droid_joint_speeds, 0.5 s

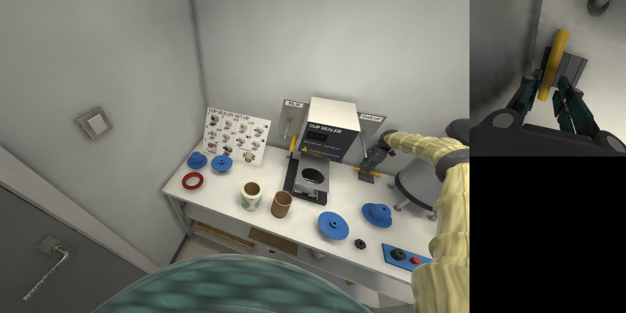R joints 88 45 41 38 132 58 93, 868 -730 60, 5 -2 -100, -94 34 -5, 32. Torso joints 778. Base. Camera 131 5 848, 70 5 -72, 7 -100 0

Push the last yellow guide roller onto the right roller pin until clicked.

[-0.13, -0.05, 0.05, -0.14, 0.05, -0.01, -0.06, 0.72, 0.000, 0.000, 0.000, 0.000]
